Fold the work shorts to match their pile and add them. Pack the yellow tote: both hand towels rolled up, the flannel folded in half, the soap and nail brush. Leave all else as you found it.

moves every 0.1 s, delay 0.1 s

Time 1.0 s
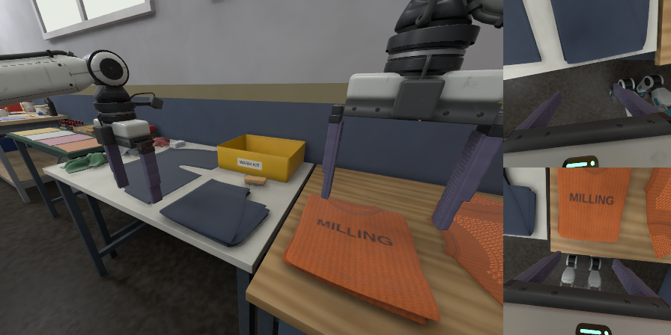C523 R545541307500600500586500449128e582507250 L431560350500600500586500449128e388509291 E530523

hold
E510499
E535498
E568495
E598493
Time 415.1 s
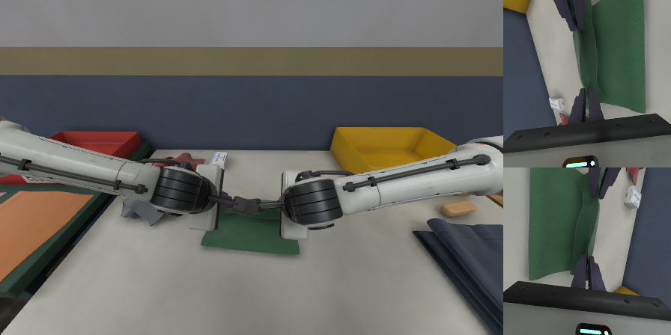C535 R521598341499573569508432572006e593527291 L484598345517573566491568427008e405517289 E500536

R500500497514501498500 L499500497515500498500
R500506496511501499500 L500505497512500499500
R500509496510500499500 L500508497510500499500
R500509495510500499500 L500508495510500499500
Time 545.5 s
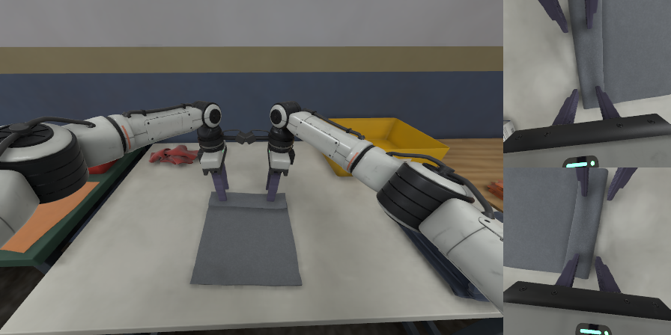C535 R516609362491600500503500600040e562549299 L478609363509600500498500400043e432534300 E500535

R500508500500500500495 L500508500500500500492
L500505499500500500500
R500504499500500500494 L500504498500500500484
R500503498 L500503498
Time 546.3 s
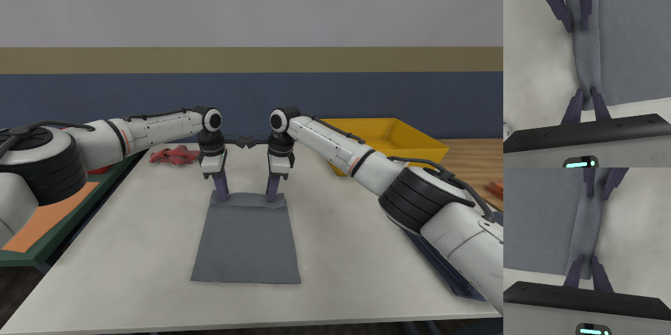C535 R516611361491600500502500600018e563551299 L479611362509600500498500400018e431535301 E500535

R500503498500500500494 L499503498500500500494
hold
R501503498500500500496 L499503498500500500495
hold
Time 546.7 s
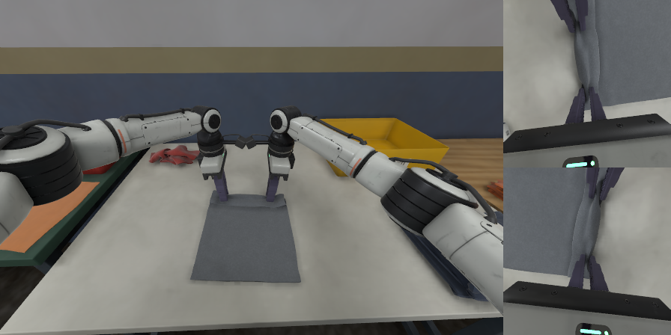C535 R516610361491600501502499600007e564552299 L479610362509600500498500400010e430535300 E500535

R501504498 L499503498499500501495
R500504498 L499504498499500501495
R500503497 L499503498
L499503498501500500500e496497500
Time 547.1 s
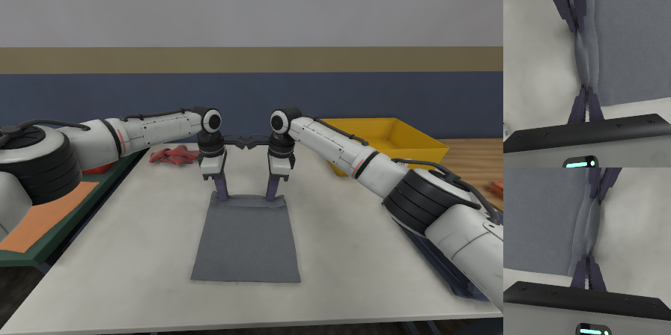C535 R516610360491600501502499600007e565552299 L478610361509600500498500400008e429535300 E500535

R501502499500500500500 Le496496499
R501502499501500500500 L499502499501501500500
R501502499503501500500 L499501499503501500500
R501498499508501499500 L499498499508500500500
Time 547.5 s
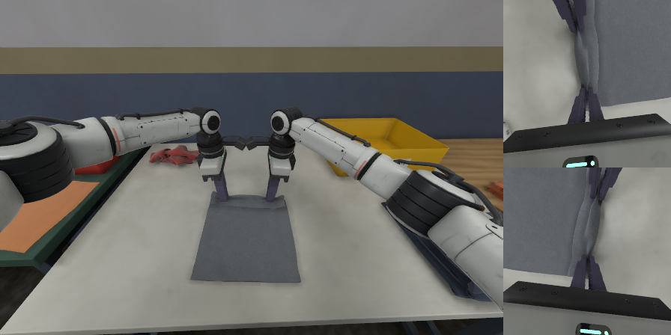C535 R516610360491600503502497600007e567552299 L479610361509600502497503400008e428533300 E500535

R501494498513500499495 L498494498513500500500
R501492497515500500500 L499491498516500500500
R500491497516500500500e527501494 L499490498516500500500
R500490498516500500500 L500490498516500500500
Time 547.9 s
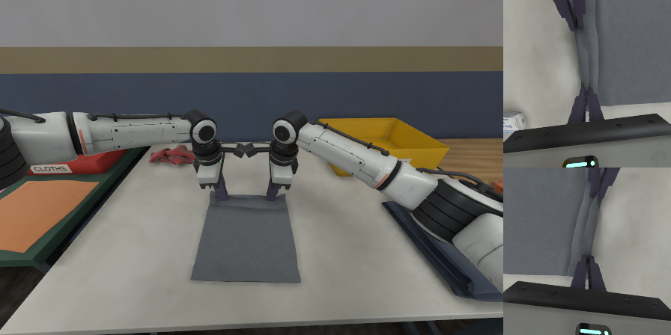C535 R516607359492597522503478597007e577555297 L478607360509597522497523403007e418528297 E500535

R500490498515500500500 L500490498515500500500e484484490
R500493498509500500500 L500493498509500499500e491489494
hold
L500501500500500500500
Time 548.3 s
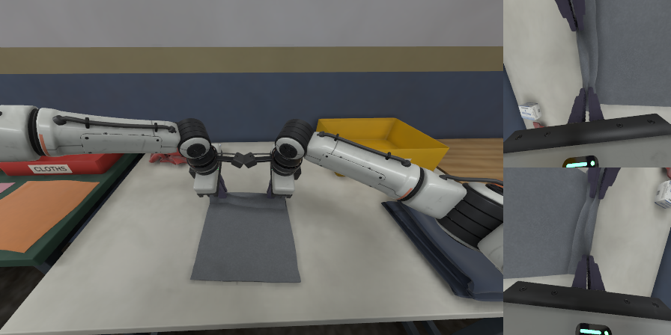C535 R516604358492592539503461592004e585555294 L478604359510592539498539408007e411522293 E500535

L500501500
hold
hold
hold
R500497500508500499500 L500497500507500500500
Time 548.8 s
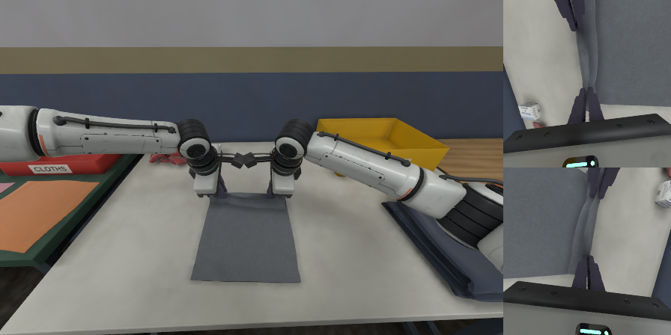C535 R516604358492592539503462592004e585555294 L478604359510592539498539408007e411522293 E500535

R500493500515500499500 L499493500514500500500
R501492498517500500500 L499491498517500500500
R500492498516500500500 L500491498517500500500
R500494498516500500500 L500494498516500500500
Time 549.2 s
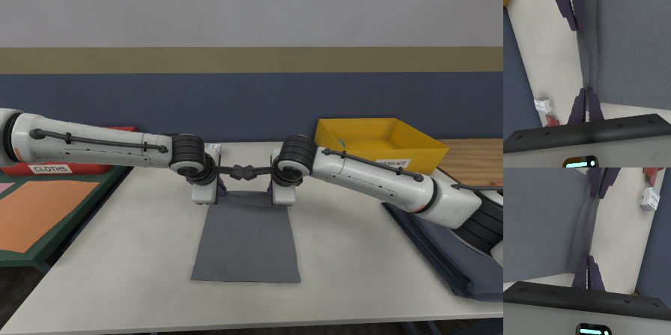C535 R516601357493582556502444583004e589556292 L478601358510582556498556417007e408520291 E500535

R500495497516500499500 L499495497516500500500
R500495496517500499500 L500496496517500500500e496507500
R500495496516500500500 L500496496517500500500
R500499494514500500500 L500499495514500500500
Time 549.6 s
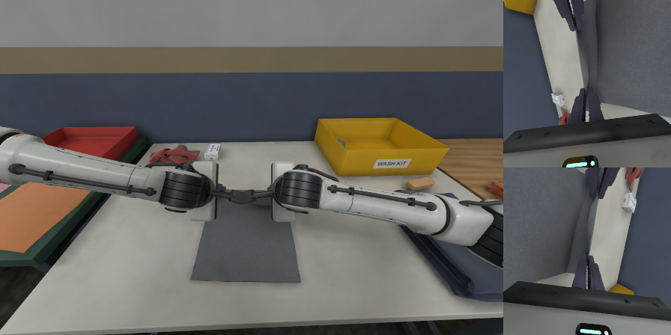C535 R516599356493566575502425566004e593559290 L478599357511566574498575434007e405522290 E500535

R500503492512500500500 L500502493511500500500
R500505491510500500500 L500504491510500500500
R501505491509500500500 L500505491510500500500
R500506491507500499500 L500506491508500500500
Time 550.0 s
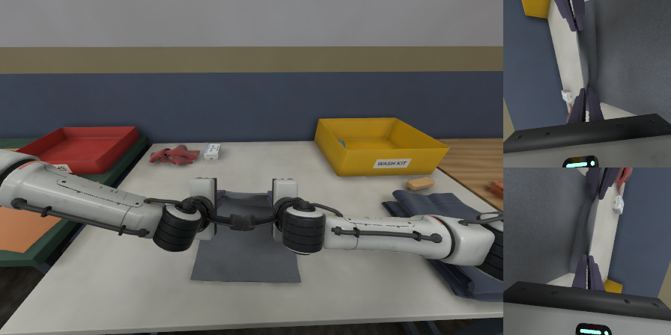C535 R515600352493553585502415553004e595565287 L478600353511553584499585447007e405528292 E500535

R500506490505500499500 L500506490505500500500
R500506490504501500500 L499506489503500500500
R500506490503501500500 L499507490503500500500
R500508490500500500500 L500508490501500500500e502505502
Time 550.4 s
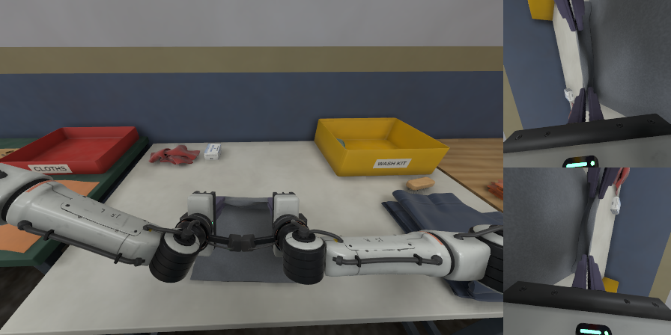C535 R515602348494546588501411546004e595569286 L478602349511546588499589454007e405533293 E500535

R500508491498500500500 L500508490498500500500e502501501
R500509490496500500500e500499500 L500508491496500501500
R499508491496500500500 L499508491496500501500
R500504495 L500505494
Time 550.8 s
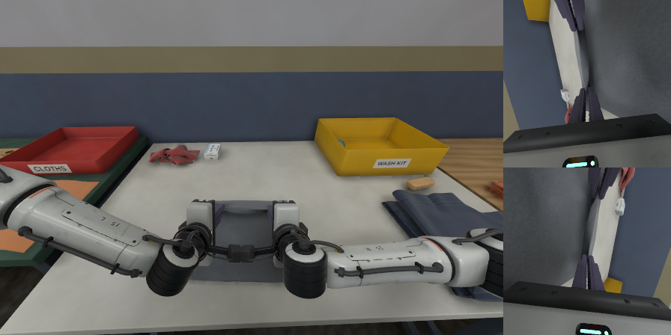C535 R515606344493549587501413549004e595570285 L478606345511549586498587451007e406534293 E500535

L500502498499500500500
L500500500
R500500500
hold
R500500499
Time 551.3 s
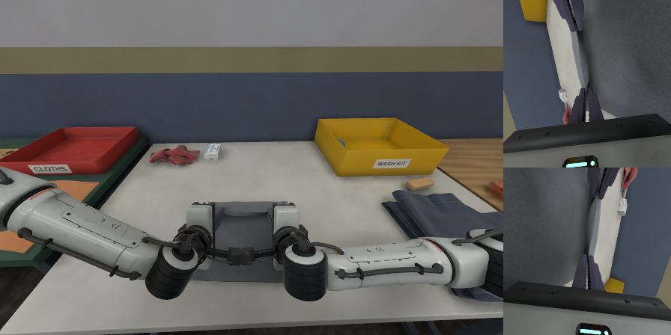C535 R515607343493550586501414550004e595570285 L478607344512550586498586450007e406535293 E500535

R500501497 L500501497
R500501495500500500514 L500501495
R500500496499500500504 L500500496499500500500
R500499498499500500508 L500499498499500500504
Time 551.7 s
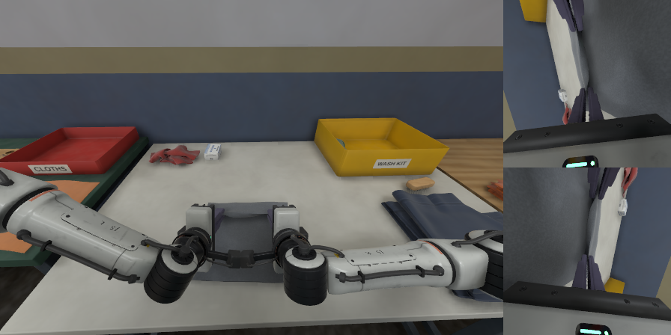C535 R515607341493551586501414551005e595571285 L478607342511550586498586449007e406535293 E500535

R500498500499500500500 L500498499499500500500
R500498500499500500497 L500498499498500500510
R500498499499500500505
R500499499498500500508 L500499500499500500506
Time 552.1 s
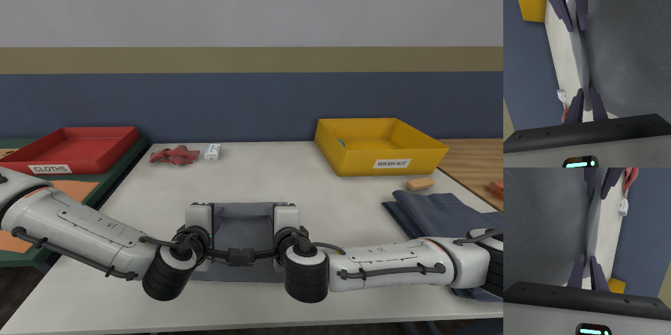C535 R515606341493552585502415552017e595570285 L478606342511552584499585448017e405534293 E500535

R500499500 L500498500499500500500
R500498500499500500500 L500498499499500500500
R500498497499500500500 L500498496498500500500
R500498494498500500500 L500498494
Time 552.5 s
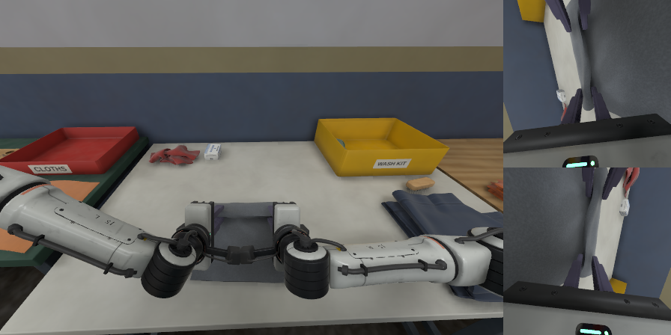C535 R515606341493554584502416554023e595570285 L478606342511554584499584446023e405533293 E500535

R500498493 L500498494499500500500
R500499493498500500504 L500499494498500500504
R500499493 L500499493
R500498493499500500500 L499499493498500500500
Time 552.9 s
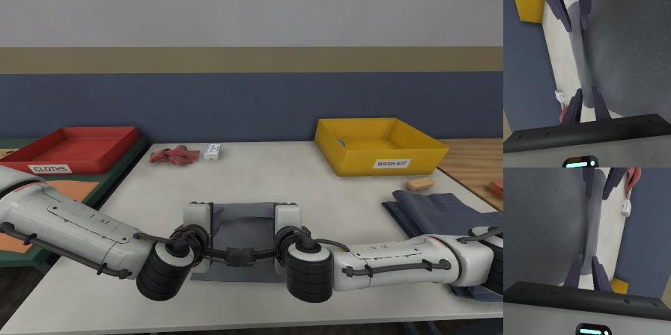C535 R515605338493556582502417556024e595569285 L478605339512556582498583444023e404532292 E500535

R500498493498500500500 L499499493
R499498494497500500500 L500498494497500500500
R500495497493500500500 L500495496492500500500
R500491499488500500503 L500490499488500501503
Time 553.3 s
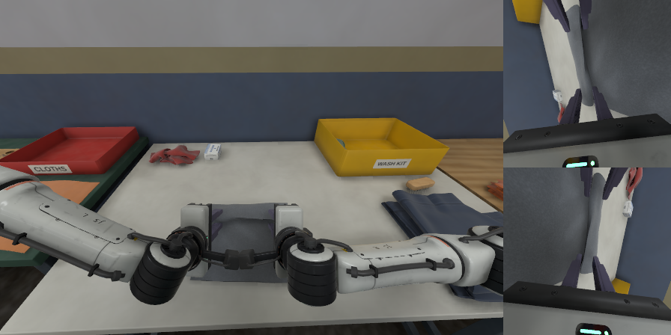C535 R515604335493559580501420560027e595569285 L478604336511560579498580440027e404531292 E500535

R501488499485500500500 L500488499485500501500
R500488498484500500500 L500488499484500500500e496474490
R500488499484500500500 L500488499484500500500
R500489500484500500504 L500489500484499500504
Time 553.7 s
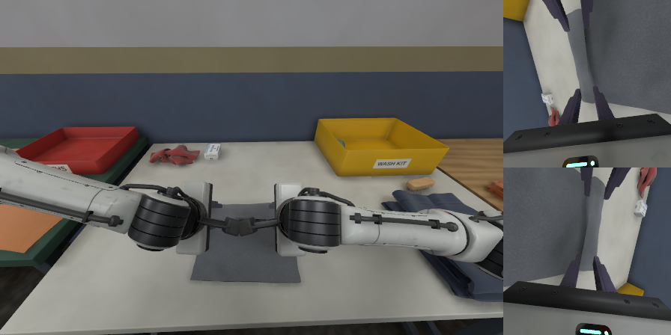C535 R515599334493576565502435576030e594564288 L477599336511576565498565424030e401521288 E500535

R500493506484500500500 L500493505483499500500
R500497512483500501500 L500496512483500500500
R500498516482501501500 L500498515482500500500
R500497516482500500504 L500499515482500500504
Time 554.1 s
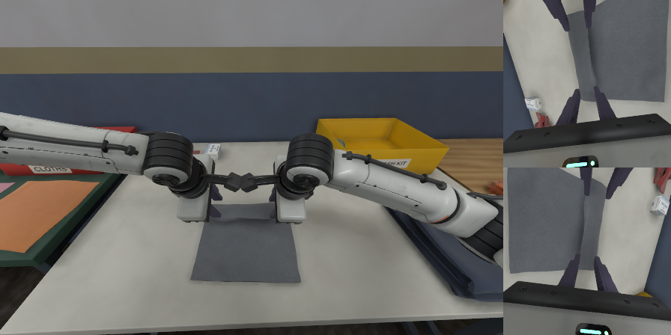C535 R515596338492590544502456590034e591559291 L477596339510589544498544410034e402516287 E500535

R500497515482500500500 L501498515482500500500
R500497515482500501500 L501497515482500501500
R500497516483500501500 L500496515482500501500
R501497514484500500500 L500497514483500500500
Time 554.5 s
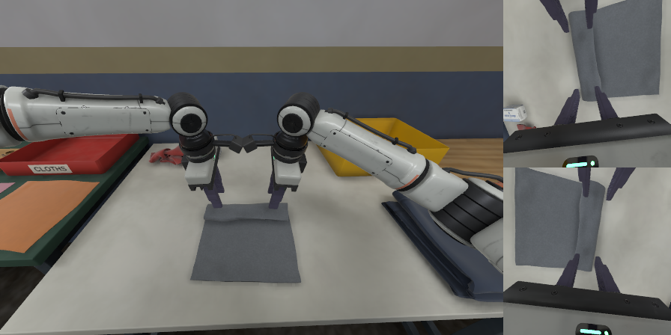C535 R515595345491598517502483599038e583554295 L478595346509598517498517402038e409518291 E500535

R501498508490500500500 L500498508490500499500e518504508
R500499503497501500505 L500499503497500500505
hold
L500500500501500500500
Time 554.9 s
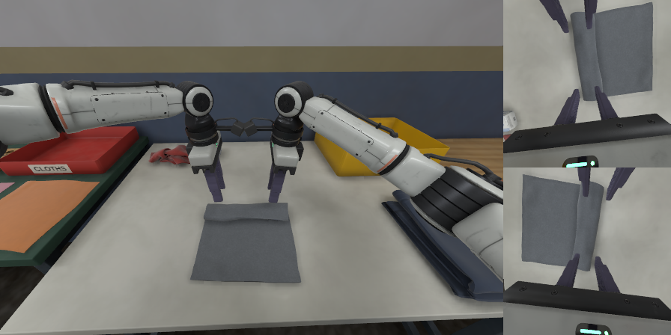C535 R515594347491600504503496600038e575550298 L478594349509600504497504400038e417520295 E500535

R501501501501500500500
R501500500501500500497 L500500500501500500497
hold
hold
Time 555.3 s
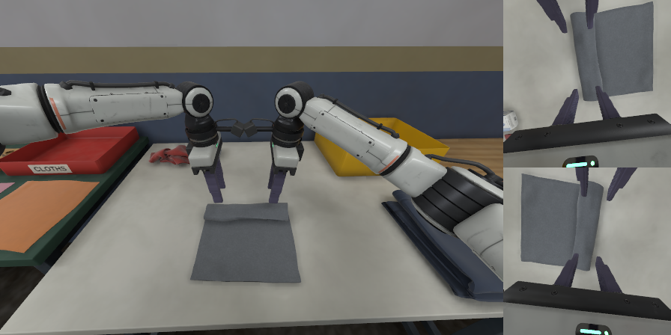C535 R515594347491599505503495600043e576550298 L478594348509599505497505400043e416520295 E500535

hold
hold
R500510503498500500500 L500509502498500500500
R500519505497499500500 L500518504497499500500
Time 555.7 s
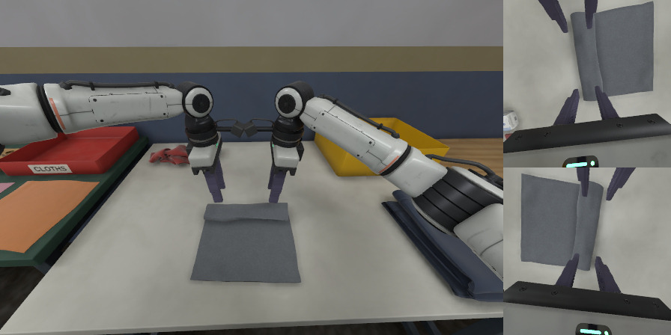C535 R515594348491599505503495600040e576550298 L478594349509599505497505400040e416520295 E500535

R499523506497499500500 L500523505496499500500
R500520505497499500500 L500521504
R500516502 L500516502499500500500
R500511501 L500511501
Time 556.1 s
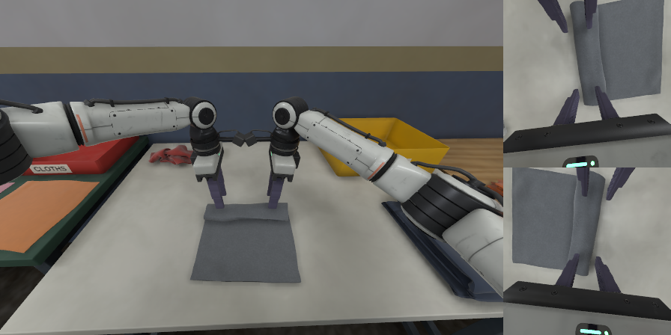C535 R516603350491600500501500600040e573553298 L478603350509600500498500400040e419526297 E500535

R500508500 L500508500
R500508500 L500508500
R500508500 L500508500
R500508500e502500500 L500508500
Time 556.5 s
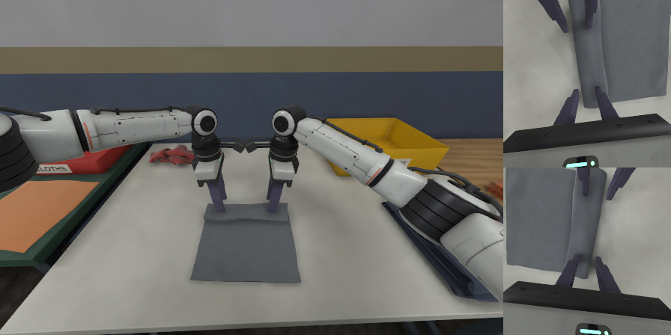C535 R515607350491600500501500600040e573556297 L478607351509600500498500400040e420528298 E500535

R500508500 L500509500
R500507500500500500495 L500508500500500500495e502501501
R500506499 L500506499
R500504498500500500489 L499504498500500500489
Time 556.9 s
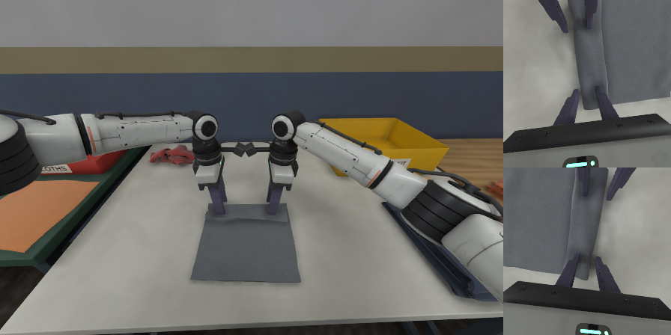C535 R515610350491600500501500600040e573556297 L478610351509600500498500400040e420530298 E500535

R500504498 L499504497
R500504498500501500495 L500504498500500500494
R500504498 L500504498
R500504498500500500493 L499504498500500500493
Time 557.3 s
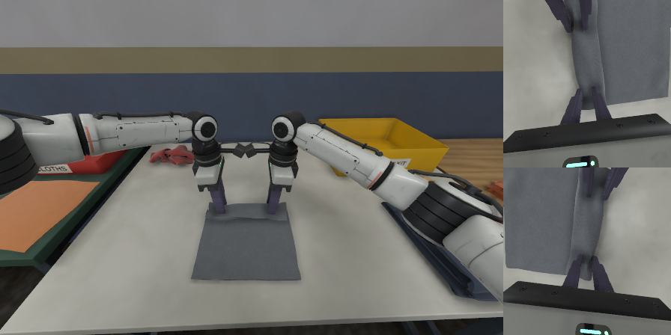C535 R515610349491600500502500600024e574556297 L478610350509600500498500400024e419529298 E500535

R500504498 L499504498
R501504498500500500493 L499504498500500501493
hold
R500504498499500500493 L499504498500500500496
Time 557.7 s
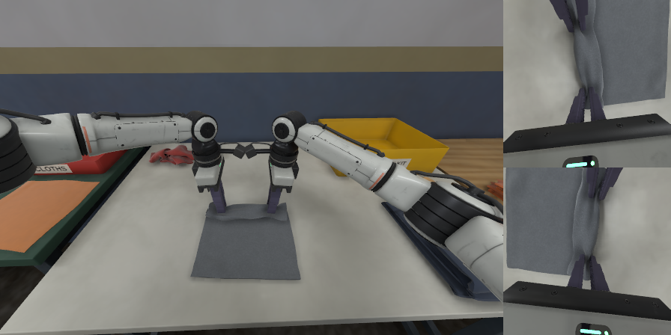C535 R515610348491600501502499600014e575557297 L478610349509600500498501400012e419529298 E500535

R500504497
R500504497499500499495 L499504498
R501504497499500499495 L499504497
R500504498499500500495
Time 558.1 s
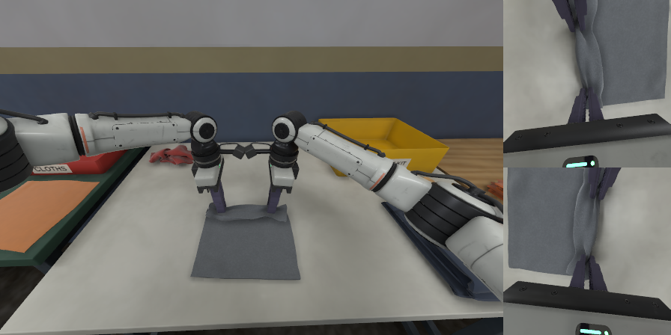C535 R515609348491600501502500600009e575557297 L478610348509600501498501400007e418529297 E500535

R500504498500500500500
R500504498501500500500 L499503498501500501500
R500503498502499500500
R501502499502500500500 L499502499502500500500
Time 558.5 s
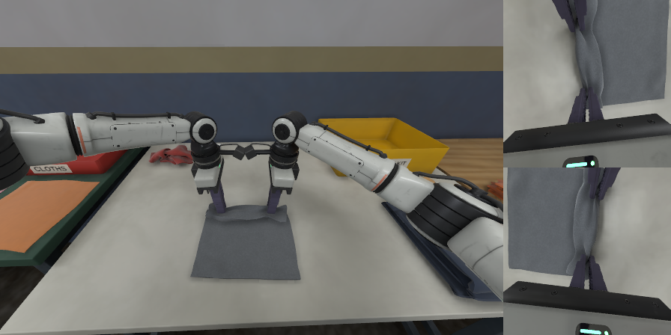C535 R515609347491600502502498600009e576557297 L478609348509600502498502400007e417528297 E500535

R501500499507500499500 L499499499507500500500
R500496498513500499500 L499495498513500500500
R501493497516500500500 L499492497516500500500
R501492498516500500500 L499491497516500500495e484482489
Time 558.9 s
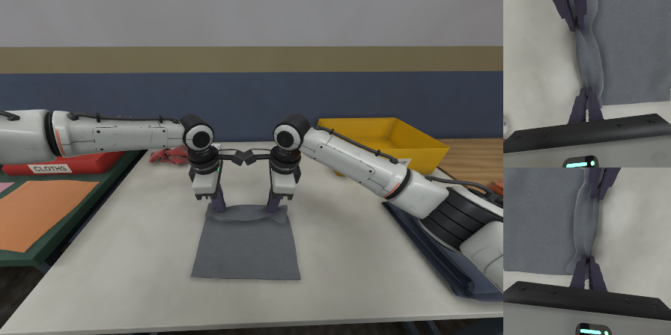C535 R515607346491598516502484599008e580558295 L478608347509598516499516401006e413525295 E500535

R501491498516500500500 L499490498516500500500
R500490498515500500500 L500490498515500500500
R500494499510500500500 L500494498509500500500
R500498500 L500498500503500500500
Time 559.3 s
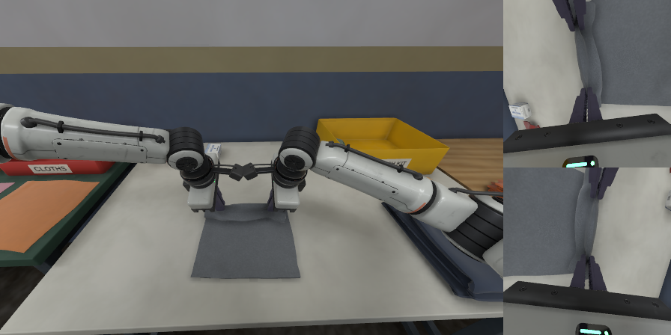C535 R515604345491592538502462593008e588559292 L478604346510592538499538408004e407519291 E500535

L500500501
hold
hold
hold
R500497500507500499500 L499497500507500500500
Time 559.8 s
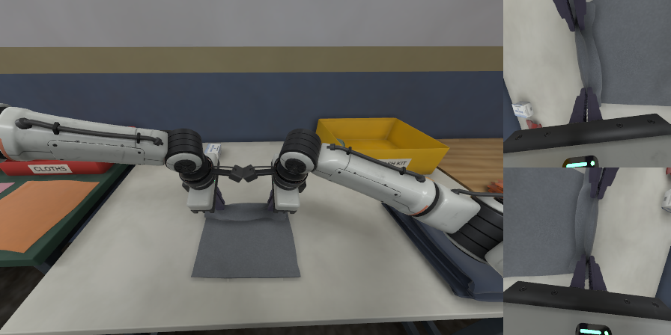C535 R515603345491592539502461592008e589559292 L478603346510592538499539408004e406518290 E500535

R500493499514500499500 L499493499514500500500
R501491498517500500500 L500491498517500500500
R501491498517500500500 L500492498517500500500
R501494498517500500500 L500494498517500500500e499500499
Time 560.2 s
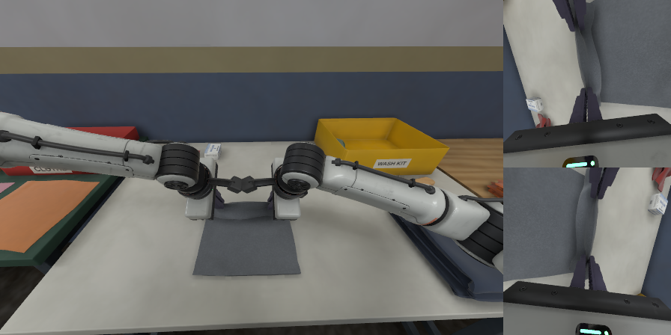C535 R515601345492584553502447585008e592560290 L478601346510584553499553415004e404517289 E500535

R500496497517500500500 L499495496517500500500
R500495496517500500500 L500495496517500501500
R500495495516500499500 L500496495516500501500
R501500493514500499500 L500499494514500500500
